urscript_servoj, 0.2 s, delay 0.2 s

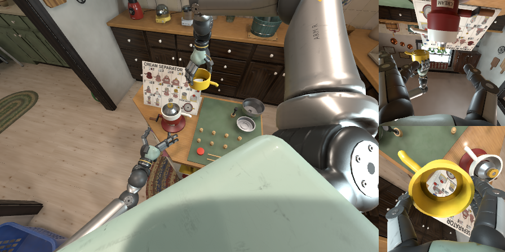R joints 119 40 -128 78 -77 25 31, 607 -364 311, 0 -1 -100, -4 100 -1, 113, tips 0 -67 145, 23 60 147, 0 64 146, -23 60 147. L joints 13 36 -73 109 30 -1 -65, 475 -51 169, 73 -68 0, 68 73 -1, 93, tips 0 56 145, 23 -99 132, 0 -54 146, -23 -99 133. Torso joints 827. Base. Head -29 57. Camera 116 -35 740, 47 -26 -84, -48 -88 0
servoj([2.0717, 0.6920, -2.2274, 1.3555, -1.3460, 0.4297, 0.5413]) # right
rq_move(26) # right
set_thumb([0.000, -0.067, 0.145]) # right
set_index([0.023, 0.060, 0.147]) # right
set_middle([0.000, 0.064, 0.146]) # right
set_ring([-0.023, 0.060, 0.147]) # right
servoj([0.2204, 0.6217, -1.2762, 1.9023, 0.5172, -0.0120, -1.1277]) # left
rq_move(68) # left
set_thumb([0.000, 0.056, 0.145]) # left
set_index([0.023, -0.099, 0.132]) # left
set_middle([0.000, -0.054, 0.146]) # left
set_ring([-0.023, -0.099, 0.133]) # left
set_torso([0.827])
set_base([0.000, 0.000, 0.0000])
set_head([-0.4998, 1.0007])

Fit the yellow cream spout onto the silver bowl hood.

servoj([1.9930, 0.5753, -2.1415, 1.4429, -1.2902, 0.3867, 0.7755]) # right
rq_move(55) # right
set_thumb([0.000, -0.045, 0.149]) # right
set_index([0.023, 0.047, 0.148]) # right
set_middle([0.000, 0.047, 0.148]) # right
set_ring([-0.023, 0.047, 0.148]) # right
servoj([0.2201, 0.6224, -1.2763, 1.9037, 0.5174, -0.0126, -1.1281]) # left
rq_move(69) # left
set_index([0.023, -0.103, 0.129]) # left
set_middle([0.000, -0.055, 0.146]) # left
set_ring([-0.023, -0.103, 0.129]) # left
set_base([0.000, 0.000, 0.0002])
